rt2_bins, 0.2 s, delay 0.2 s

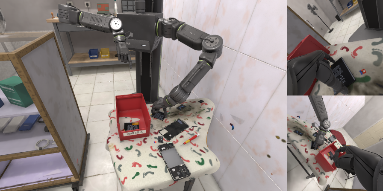R 366 50 827, -1 -3 -100, 70 71 -3, 0, tips 28 65 80, 24 92 102, 4 34 54, -8 31 49, -18 32 46. L 415 272 575, 0 -2 -100, 10 99 -2, 53, tips 12 8 104, 12 -79 106, 6 -37 59, -8 -35 52, -18 -34 47. Camera 1027 434 1127, -76 -32 -56, -39 92 0

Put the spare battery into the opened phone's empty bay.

0 128 128 128 128 128 128 255 128 128 128 128 128 128 128 128 128 128 128 128 128 128 128 128 127 128 127 127 156 136 128 128 128 128 128 128 128 128 128 128 128 128 128 128 128
